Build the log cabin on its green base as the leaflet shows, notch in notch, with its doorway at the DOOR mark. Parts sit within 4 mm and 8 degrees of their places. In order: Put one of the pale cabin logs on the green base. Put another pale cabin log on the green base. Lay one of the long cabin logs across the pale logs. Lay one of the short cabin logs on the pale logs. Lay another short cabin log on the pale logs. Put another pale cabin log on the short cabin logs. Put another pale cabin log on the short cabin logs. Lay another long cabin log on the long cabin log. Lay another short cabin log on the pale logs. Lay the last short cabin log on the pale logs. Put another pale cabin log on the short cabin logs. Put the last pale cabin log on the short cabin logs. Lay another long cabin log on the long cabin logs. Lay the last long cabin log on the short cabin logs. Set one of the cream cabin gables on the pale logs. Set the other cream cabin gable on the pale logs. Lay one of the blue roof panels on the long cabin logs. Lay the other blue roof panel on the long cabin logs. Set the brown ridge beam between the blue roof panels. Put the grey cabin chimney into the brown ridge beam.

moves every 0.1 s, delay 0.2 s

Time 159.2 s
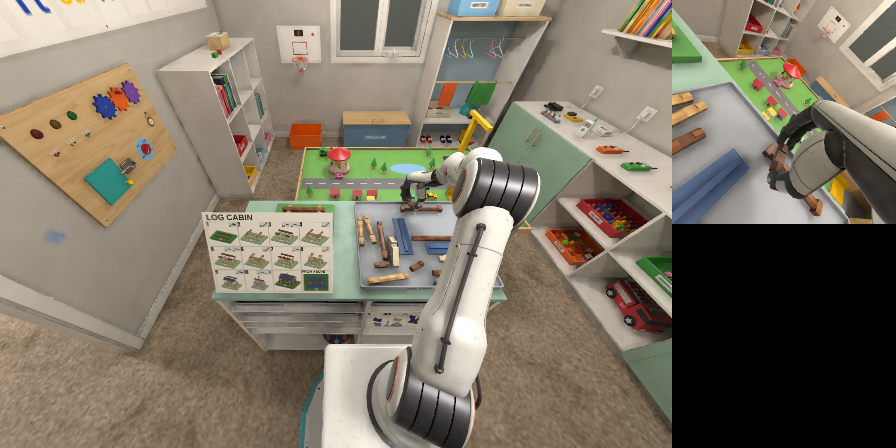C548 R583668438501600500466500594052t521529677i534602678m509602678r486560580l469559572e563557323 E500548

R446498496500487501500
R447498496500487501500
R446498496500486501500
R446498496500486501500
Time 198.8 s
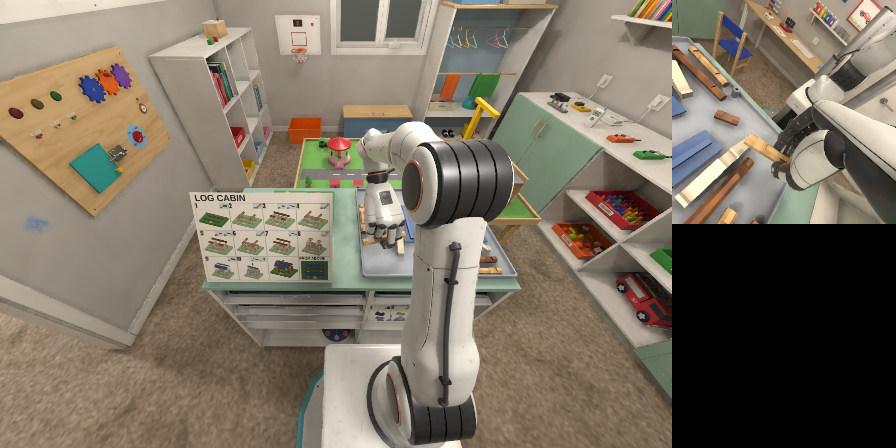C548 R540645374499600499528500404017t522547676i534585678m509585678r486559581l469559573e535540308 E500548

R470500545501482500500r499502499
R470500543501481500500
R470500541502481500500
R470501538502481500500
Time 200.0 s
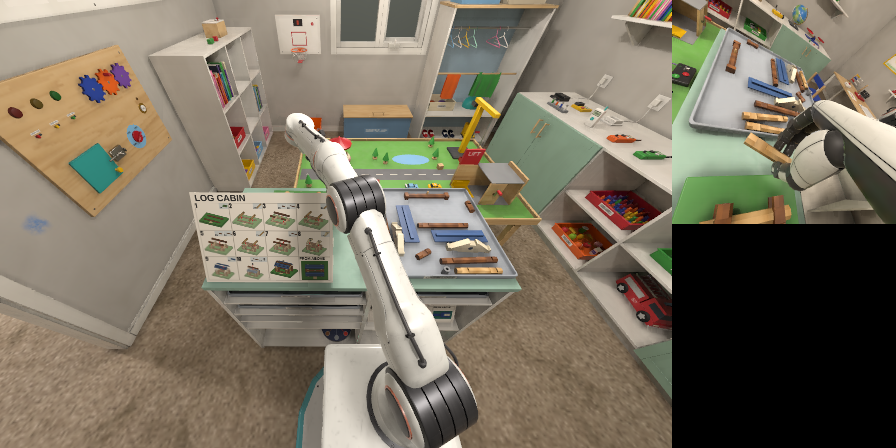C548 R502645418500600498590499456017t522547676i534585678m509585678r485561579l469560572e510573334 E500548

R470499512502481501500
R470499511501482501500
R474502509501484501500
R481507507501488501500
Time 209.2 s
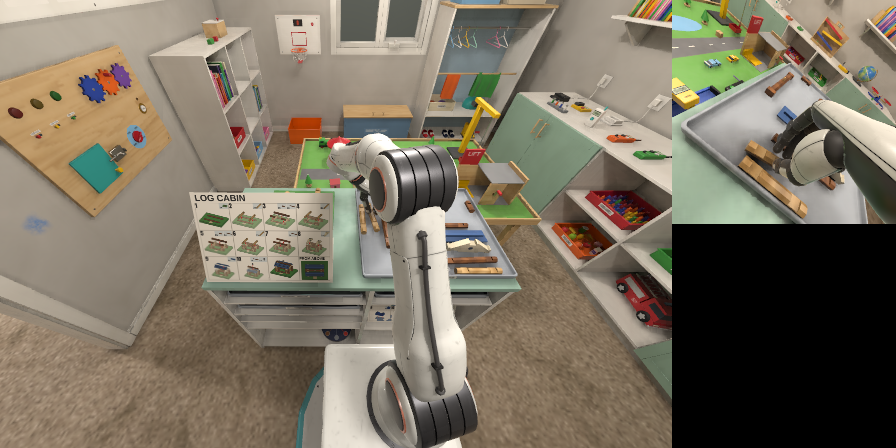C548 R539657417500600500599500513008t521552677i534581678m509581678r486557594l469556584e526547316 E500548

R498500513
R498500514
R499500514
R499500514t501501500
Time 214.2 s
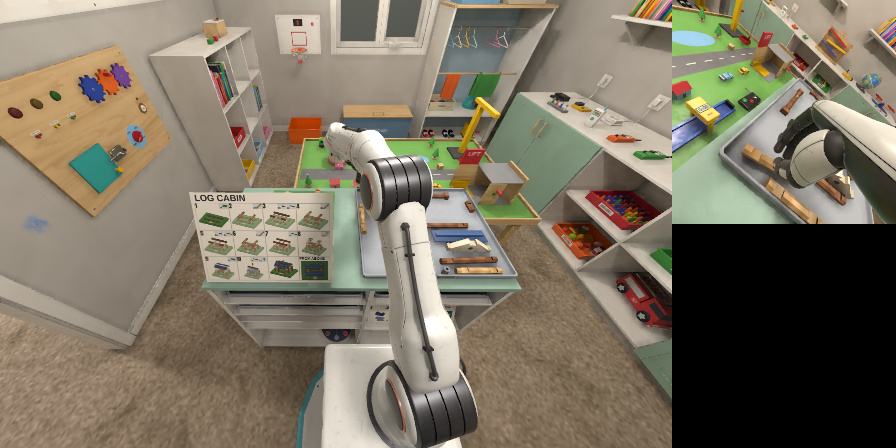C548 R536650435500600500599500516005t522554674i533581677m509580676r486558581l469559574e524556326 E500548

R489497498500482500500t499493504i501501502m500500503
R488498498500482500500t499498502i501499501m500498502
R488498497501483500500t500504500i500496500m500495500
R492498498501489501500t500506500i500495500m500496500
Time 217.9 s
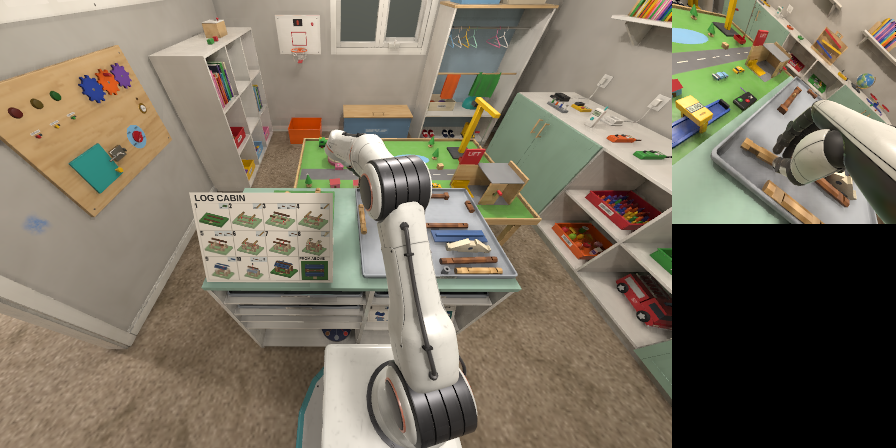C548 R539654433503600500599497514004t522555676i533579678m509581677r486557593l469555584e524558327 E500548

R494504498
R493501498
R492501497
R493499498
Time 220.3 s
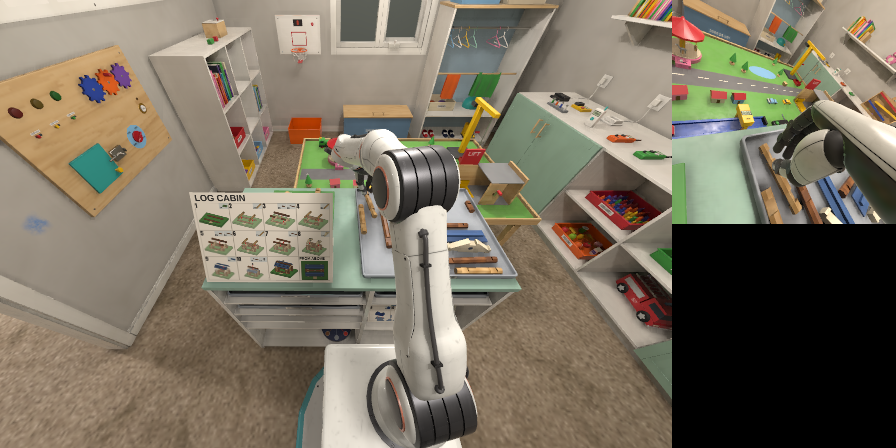C548 R535650440506600504574493567008t521552677i534581678m509581677r486557594l469556585e528548317 E500548

R503499507501482501500
R503499507501483501500
R502500506501482501500
R503499507501482501500
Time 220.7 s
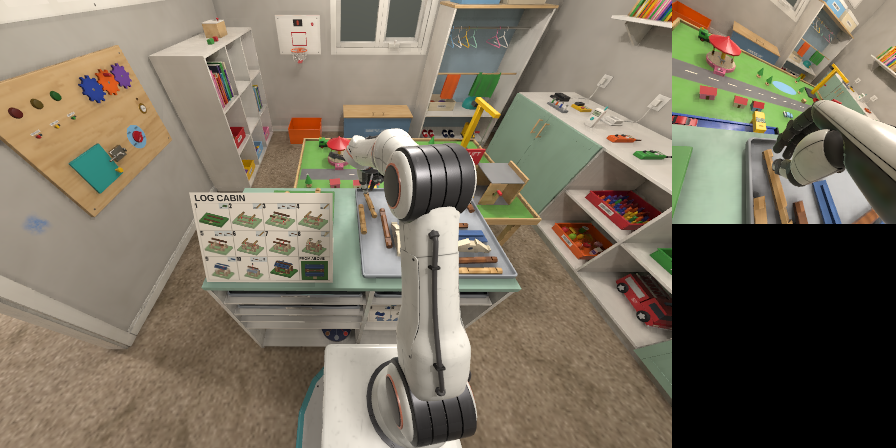C548 R536651444504600505550493586008t521552677i534581678m509581677r486557594l469556585e531546316 E500548

R503499507501483501500
R503499507501483501500
R504499507501484501500
R503499506500484501500
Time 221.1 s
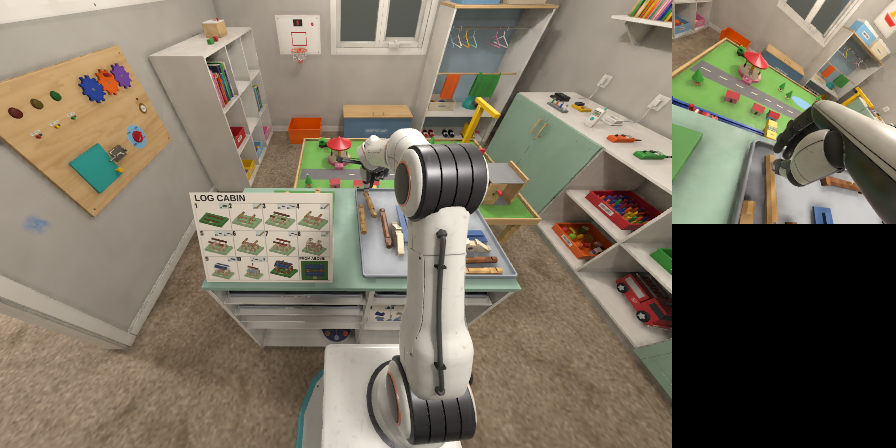C548 R536651447503600506525493597008t521552677i534581678m509581677r486557594l469556585e535546316 E500548

R503500503500485501500
R503500502501486502500
R503499501501485502500
R502499500500485501500
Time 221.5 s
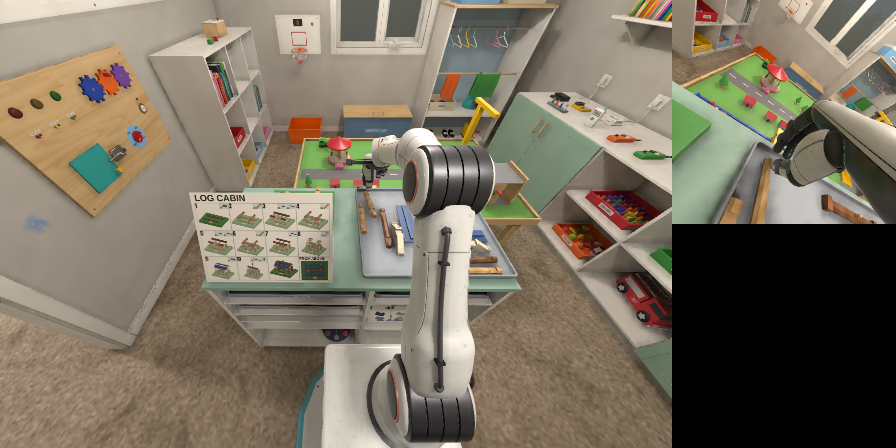C548 R537652450501600506502494600008t521552677i534581678m509581677r486557594l469556585e539547317 E500548

R502499498500484501500
R502499497500483501500
R503500496500482502500
R502500496500482502500
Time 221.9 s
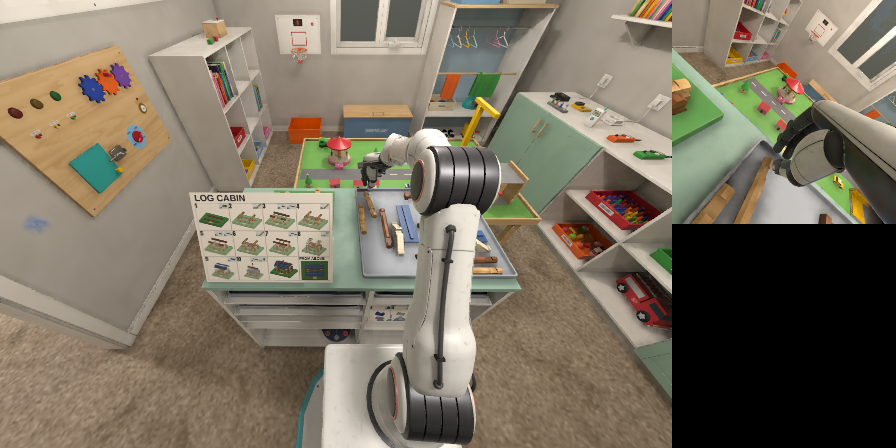C548 R538651450500600506481494598008t521552677i534581678m509581677r486557594l469556585e542549319 E500548

R503499495500482502500
R502499494500482501500
R502500494500482501500
R502500493500483501500
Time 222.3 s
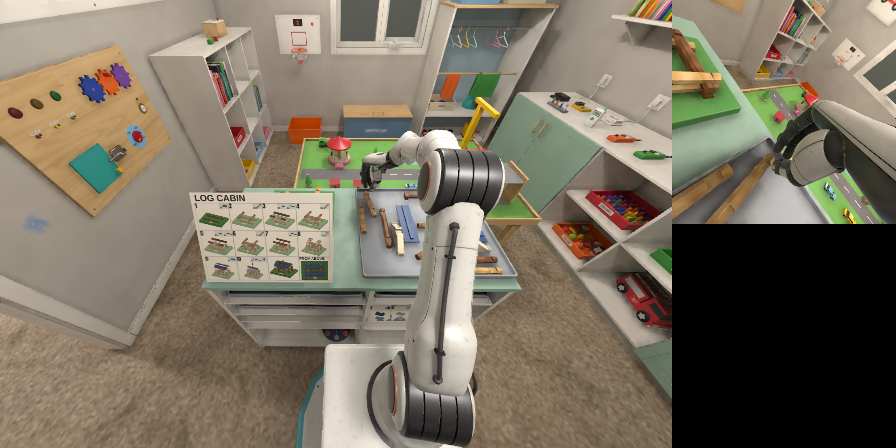C548 R539652448497600506452493587008t521552677i534581678m509581677r486557594l469556585e546551322 E500548

R503500492499482501500
R503500492499482501500
R503501492499482501500
R502501492499482501500
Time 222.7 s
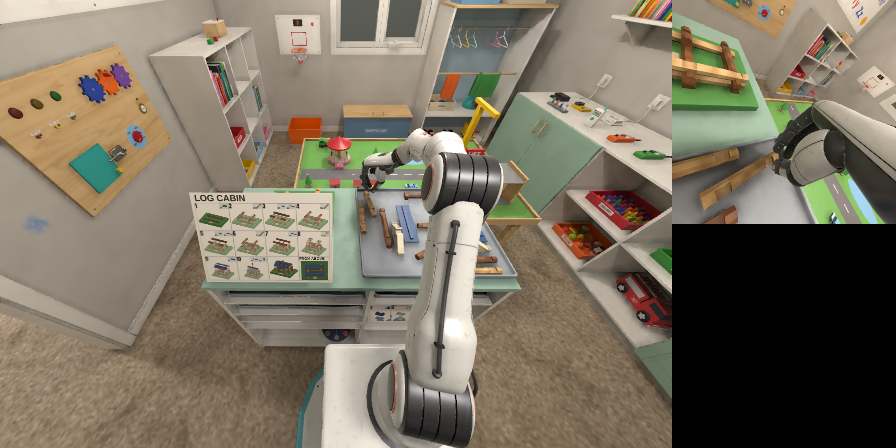C548 R540652445496600506430493571008t521552677i534581678m509581677r486557594l469556585e550555325 E500548

R502500492499483501500
R502500491499483501500
R502500491499482501500
R502500492499482500500
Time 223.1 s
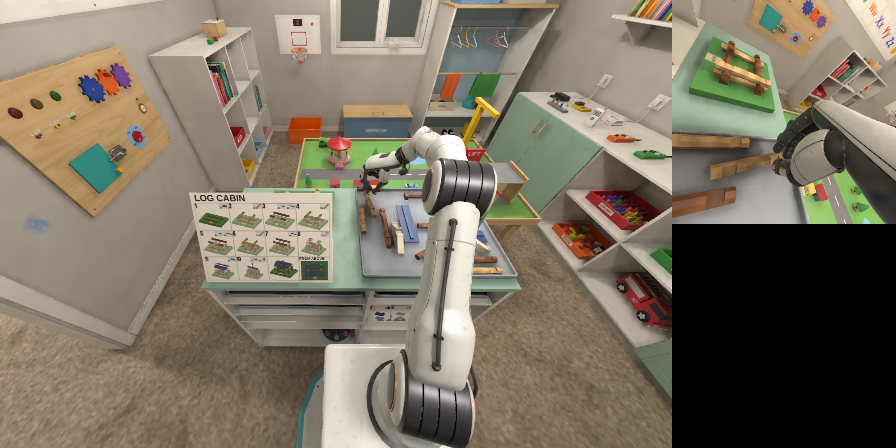C548 R540652442494600505414493550008t521552677i534581678m509581677r486557594l469556585e553561330 E500548

R502501492498483500500
R502501491498482500500
R502501491499482500500
R502500492499483500500
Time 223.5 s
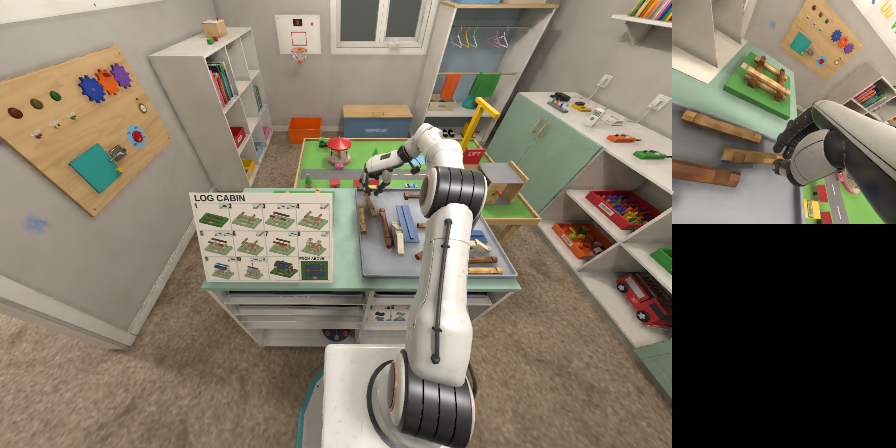C548 R541653439493600503403493525008t521552677i534581678m509581677r486557594l469556585e555568335 E500548

R501500491498482500500
R501500491498483500500
R501500493498486500500
R501500494498490500500
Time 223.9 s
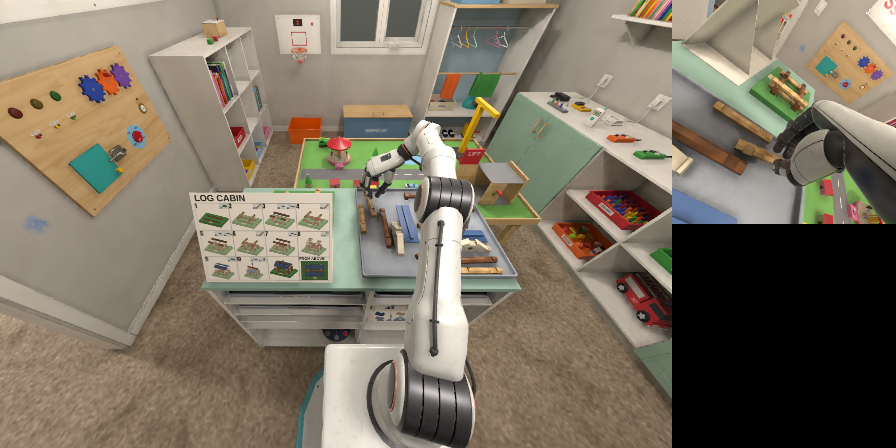C548 R542653436493600502400493501008t521552677i534581678m509581677r486557594l469556585e556577340 E500548

R500501496498495500500
R500500498499498500500
hold
hold
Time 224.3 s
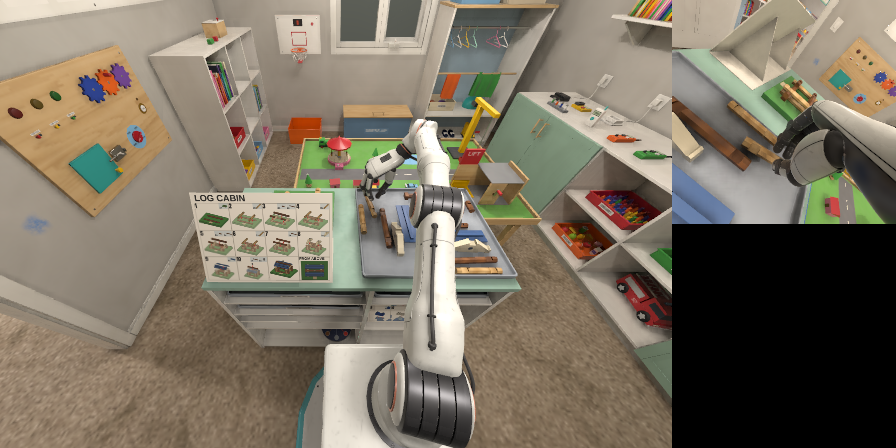C548 R542653434493600499401493485008t521552677i534581678m509581677r486557594l469556585e556585343 E500548

hold
hold
R500507498
R499514498
R498513498
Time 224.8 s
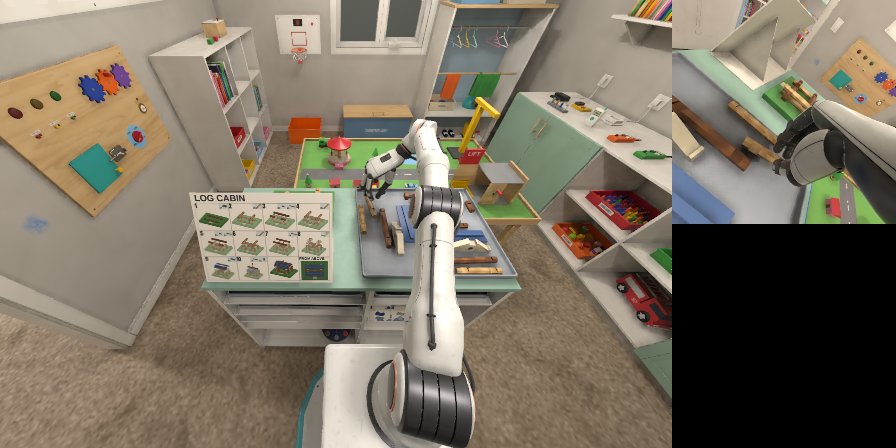C548 R542653434493600499401493485008t521552677i534581678m509581677r486557594l469556585e556586344 E500548

R496507498
R494502498
R492501498
R492500498i500501501m501502502
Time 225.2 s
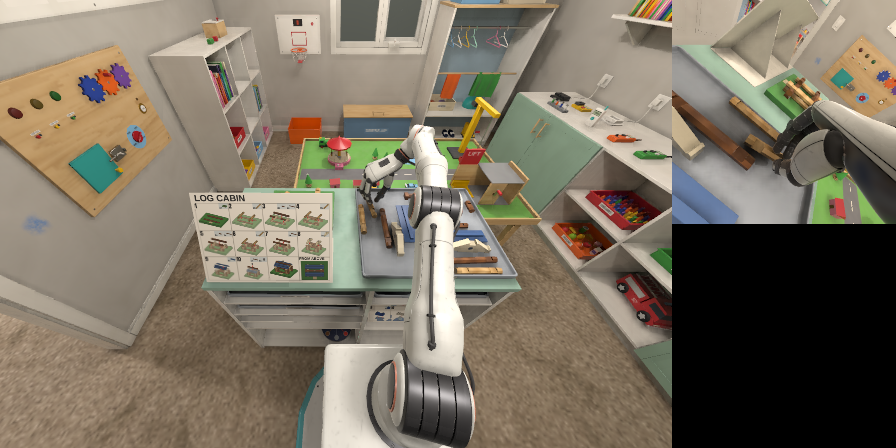C548 R541658433493600499401493485008t521552677i534581678m508580677r486557594l469556585e556586344 E500548

R493496498m501503502
R496489498
R499483498
R500486499
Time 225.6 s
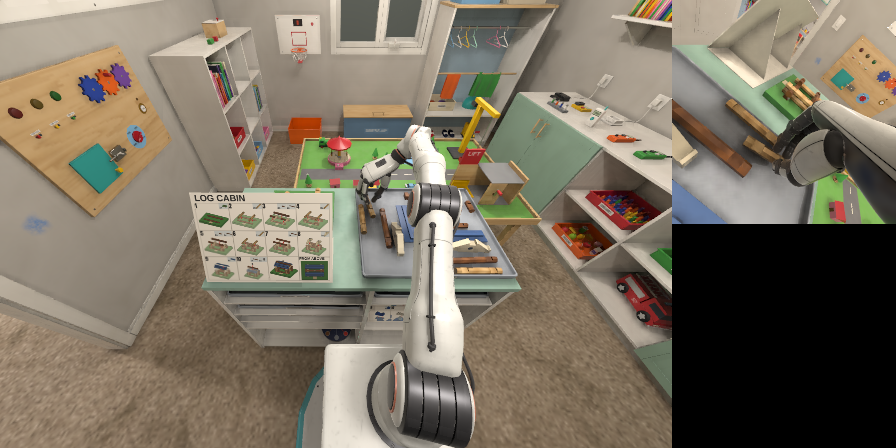C548 R538658433493600499401493485009t521552677i534581678m509581678r486557594l469556585e554584343 E500548

Rm500499500
hold
hold
R500493500500503500500t500498500i500502500m500503500
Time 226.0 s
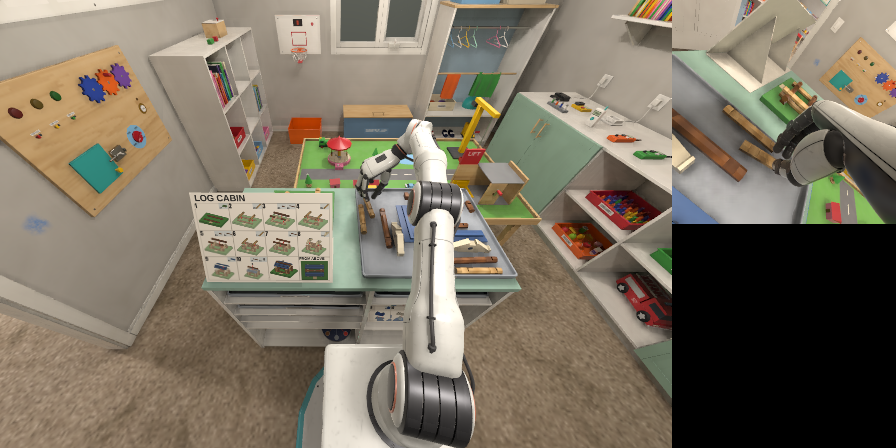C548 R538653433493600499401493485009t521552677i534581678m509582678r486557594l469556585e554582343 E500548

R500489501500508500500t500492500i500508500m500508500
R501491504500513500500t500490500i500510500m500510500
R500498506500516500500
R500500507500518499500
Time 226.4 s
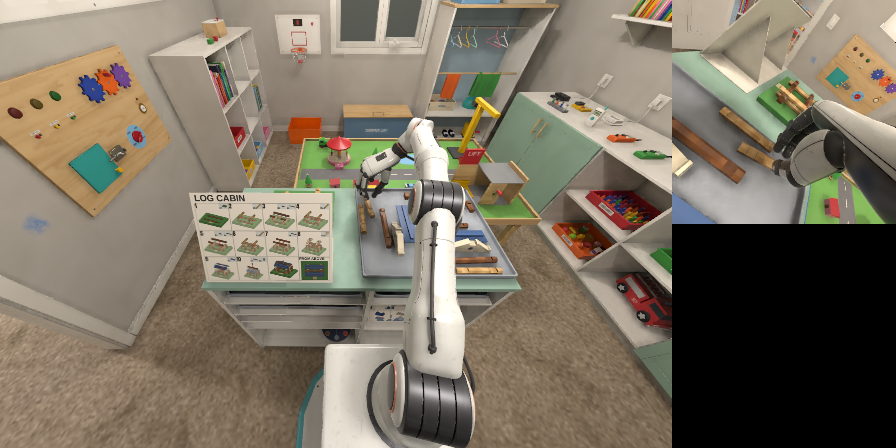C548 R538651433493600499401493488011t521550677i534583678m509583678r486557594l469556585e554580341 E500548

R499499507501519499500
R500499507502519500500
R500499507502518500500
R500499508501519499500
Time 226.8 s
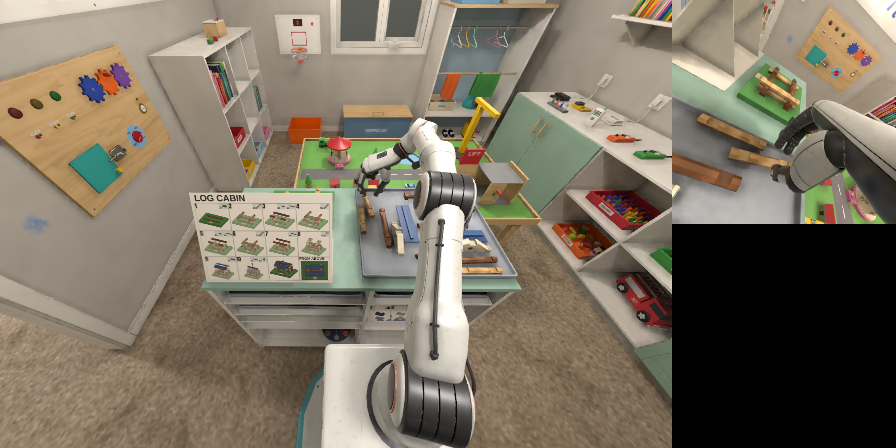C548 R538651437494600499402494517029t521541677i534592678m509592678r486557594l469556585e554571337 E500548

R499499508501519499500
R499500507501518499500
R499500507502518499500
R499499508502519499500
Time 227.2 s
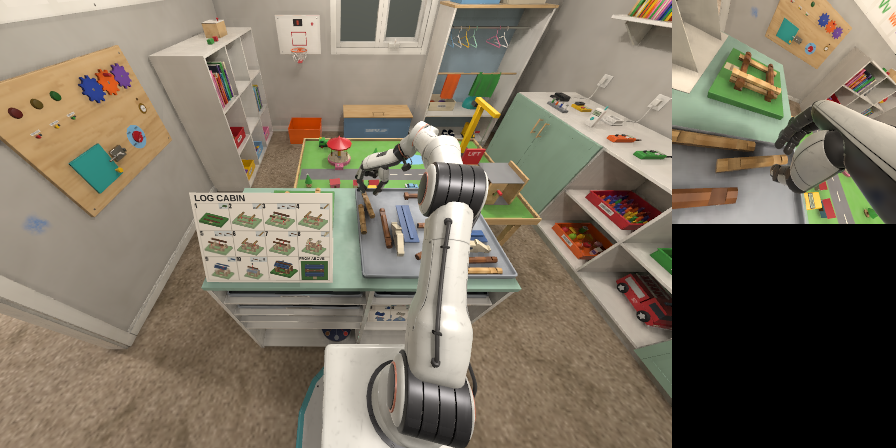C548 R538651441495600500411495544029t521541677i534592678m509592678r486557594l469556585e552563332 E500548

R499499508501519500500
R500499507501518500500
R500500507501518499500
R499499508501519499500
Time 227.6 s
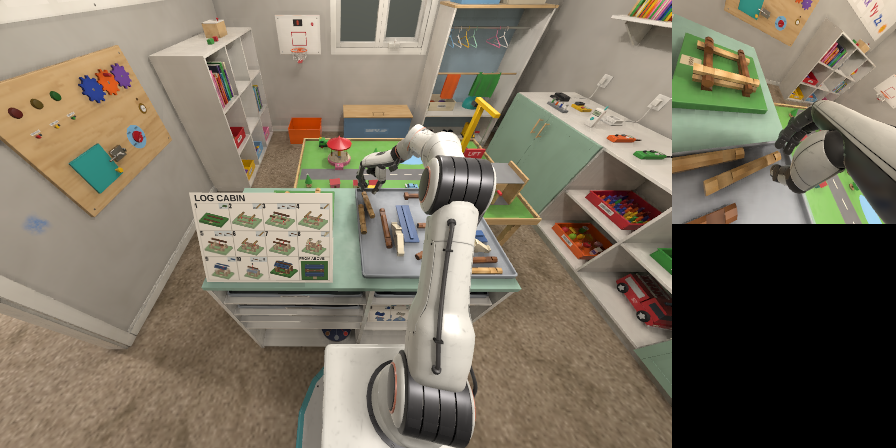C548 R537651444496600502424496565029t521541677i534592678m509592678r486557594l469556585e550558328 E500548

R498499508501519499500
R499499507501518499500
R499500506501518499500
R499500504500518498500
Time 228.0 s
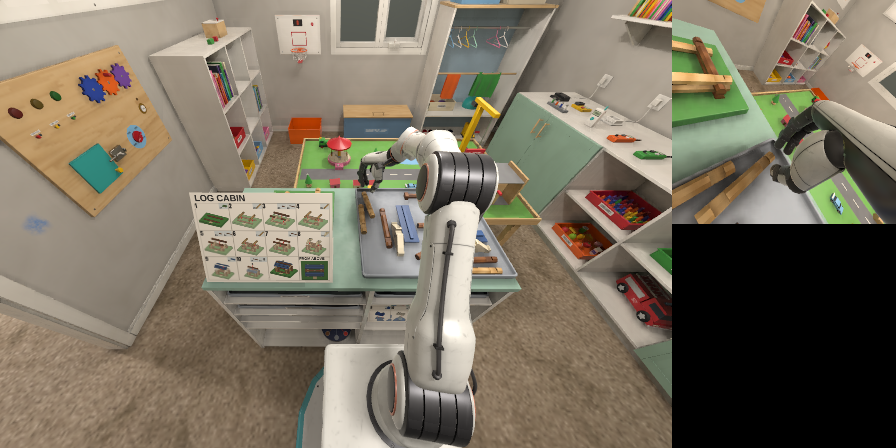C548 R537651448496600502446496584029t521541677i534592678m509592678r486557594l469556585e547554324 E500548

R499499502500518498500
R499499500500518499500
R500499498500519499500
R499499497500518499500
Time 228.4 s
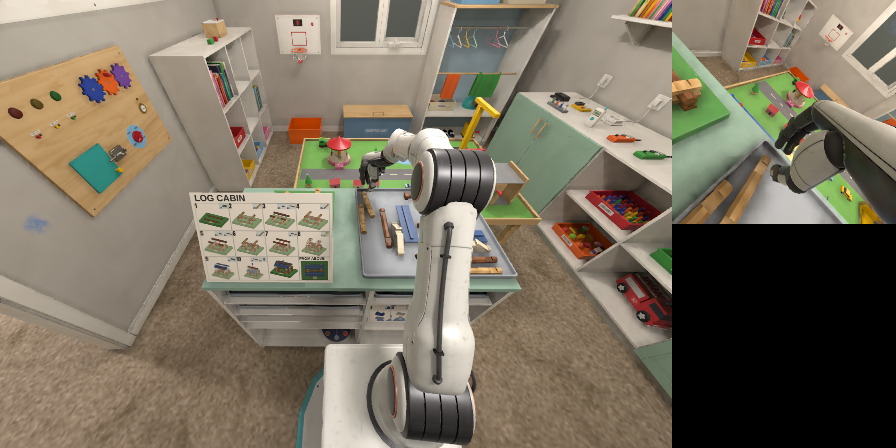C548 R537652451498600502475497597029t521541677i534592678m509592678r486557594l469556585e543551322 E500548

R499500497500517498500
R499500496500517498500
R499499495500518499500
R499499494500518499500
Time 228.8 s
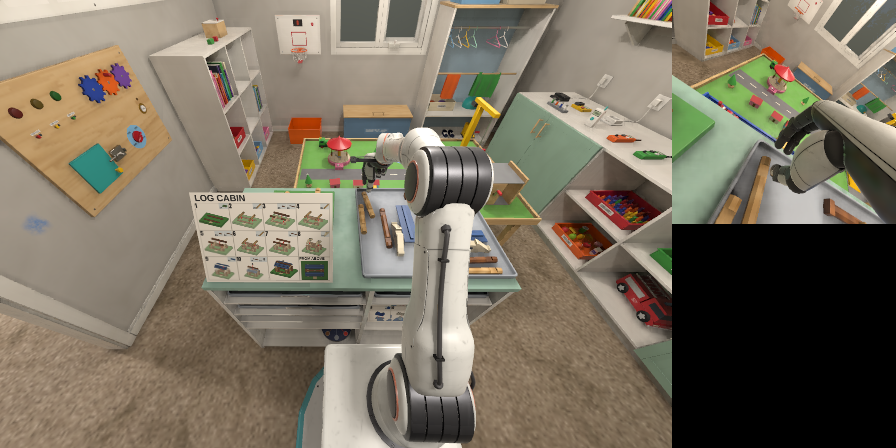C548 R537652450498600502502498600029t521541677i534592678m509592678r486557594l469556585e540549319 E500548

R500500494500518498500
R500499494500518498500
R500499493499519499500
R500499492499519499500
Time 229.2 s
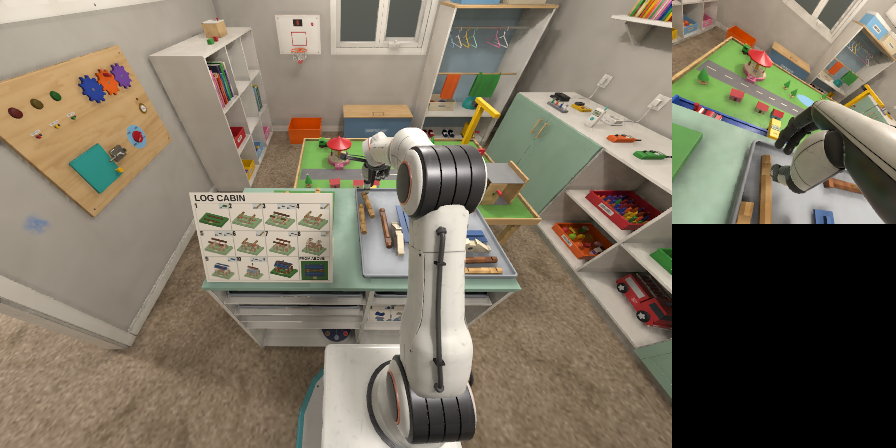C548 R537652448499600502526498596029t521541677i534592678m509592678r486557594l469556585e536547318 E500548

R500500492499518499500
R499500492499518499500
R500500492499519499500
R500500491499518499500
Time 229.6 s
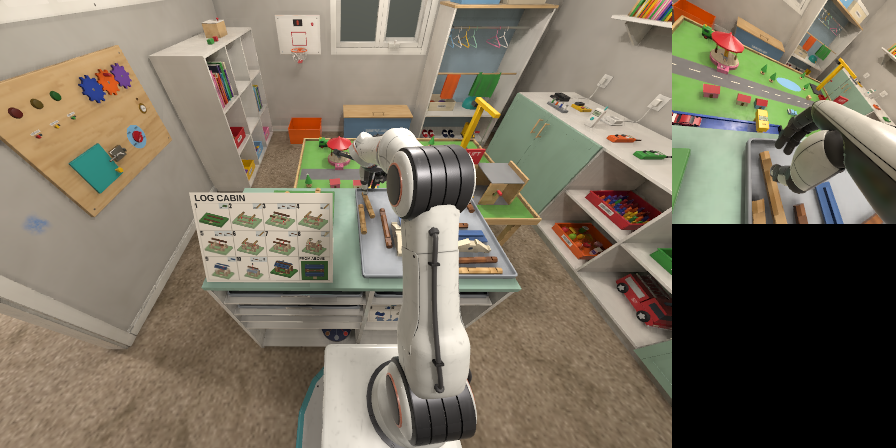C548 R537652445500600502553499585029t521541677i534592678m509592678r486557594l469556585e533548318 E500548

R500500491499518499500
R499500492499519500500
R500501492499519500500
R500501491499518499500
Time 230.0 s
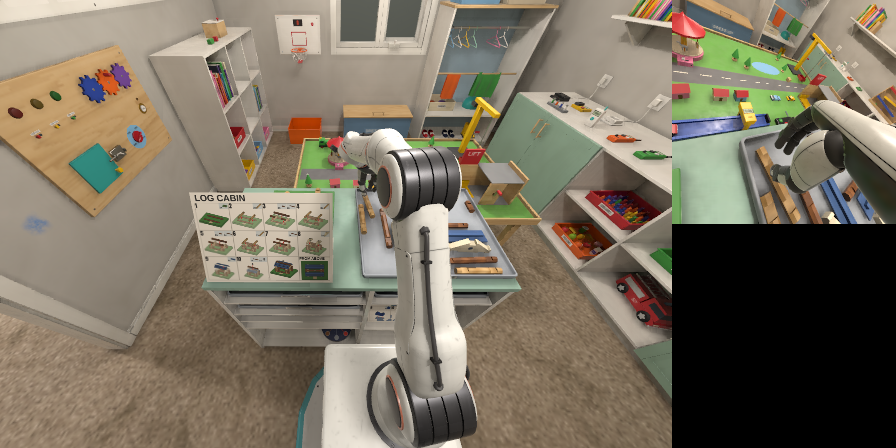C548 R537652441500600501576499565029t521541677i534592678m509592678r486557594l469556585e529550320 E500548

R500500491499518499500
R500500491498519500500
R500500492498518500500
R500501493499515500500
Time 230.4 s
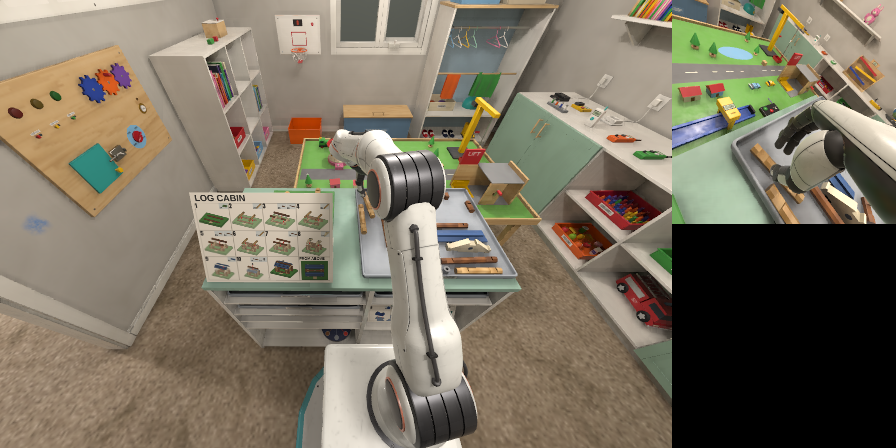C548 R536652438500600501592499540029t521541677i534592678m509592678r486557594l469556585e526553323 E500548

R500500494499512500500
R500500496499507500500
hold
R501500498
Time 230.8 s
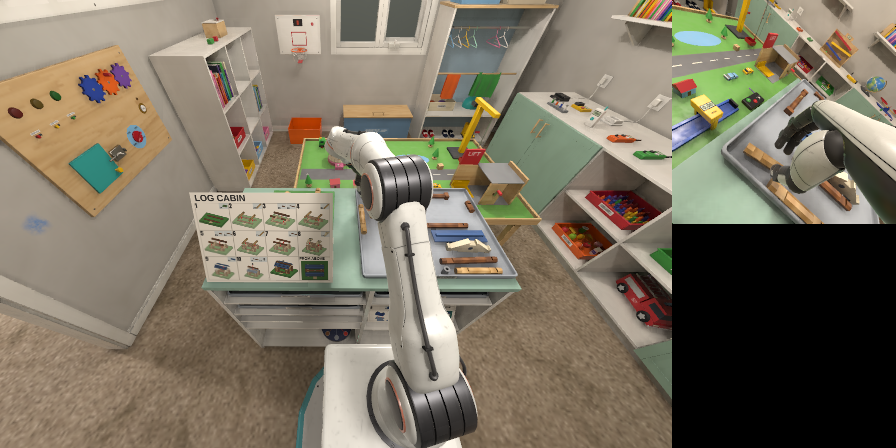C548 R536653435500600500598500518029t521541677i534592678m509592678r486557594l469556585e525558327 E500548

hold
R501499499
R501507499
R501518499
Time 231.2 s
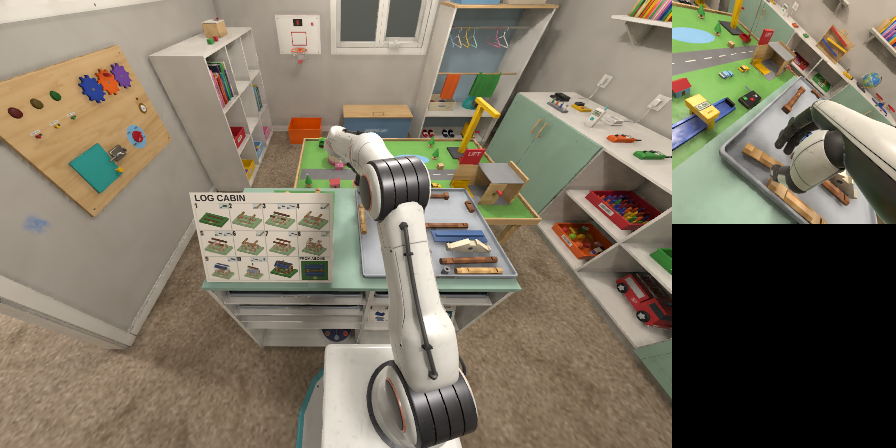C548 R536653435500600499599500516029t521541677i534592678m509592678r486557594l469556585e524558328 E500548

R501522499
R501520499
R501512499
hold
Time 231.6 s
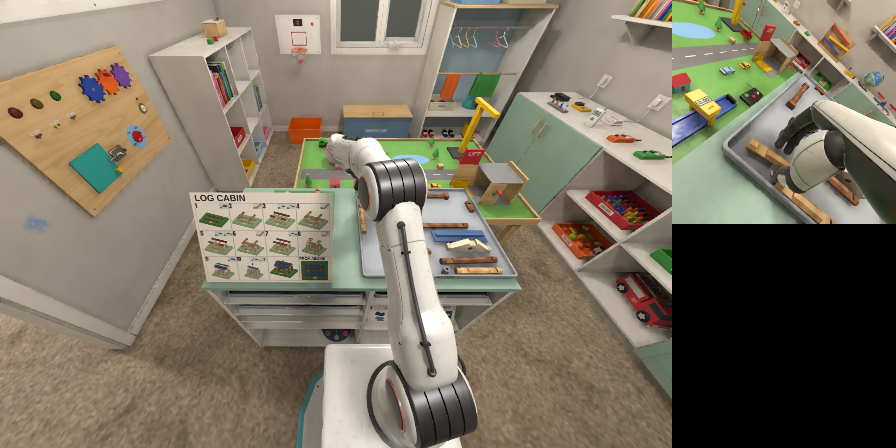C548 R536660435500600499599500516029t521541677i534592678m509592678r486557594l469556585e524560329 E500548

hold
hold
Rt500502500i500497500m500497500
Rt500506500i500494500m500494500
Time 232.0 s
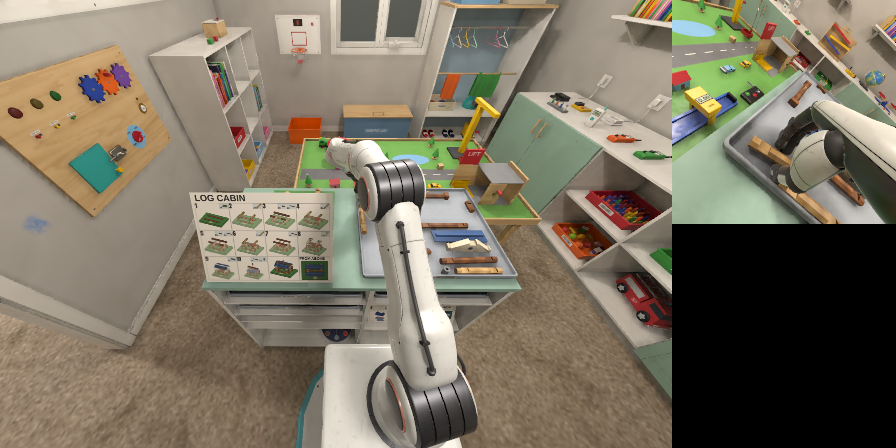C548 R536663435500600499599500516029t521541677i534592678m509592678r486557594l469556585e524561330 E500548

Ri500494500m500494500
Rt500505500i500493500m500494500
Rt500501499i500498499m500498499
Rt501506498i499497498m499497498r500500498l501500498
